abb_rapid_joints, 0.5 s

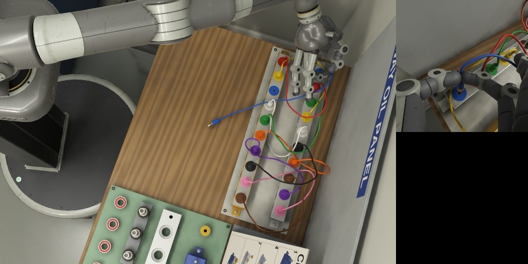R joints -14 86 36 39 112 -88 43, 860 146 72, 46 -62 -64, -77 -64 7, 0, tips 0 -14 158, 30 95 176, 0 8 160, -30 95 176. Torso joints 871. Base. Camera 543 -364 1408, -2 23 -97, 99 10 0
MoveAbsJ [-13.5,86.3,36.0,38.9,111.7,-88.4,43.2], vmax, fine, tool0;
g_MoveTo 0.0;
Set_thumb [0.0,-13.5,157.8];
Set_index [30.3,95.1,176.3];
Set_middle [0.0,7.7,160.4];
Set_ring [-30.3,95.3,176.0];
Set_torso [871.1];
Set_base [0.0,0.0,0.0];

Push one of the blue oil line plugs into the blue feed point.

MoveAbsJ [-14.3,87.6,35.9,37.4,111.6,-88.1,43.1], vmax, fine, tool0;
g_MoveTo 0.1;
Set_thumb [0.0,-10.3,156.1];
Set_index [30.3,94.8,176.4];
Set_middle [0.0,2.6,157.4];
Set_ring [-30.3,95.2,175.6];
Set_base [-0.1,0.0,0.0];
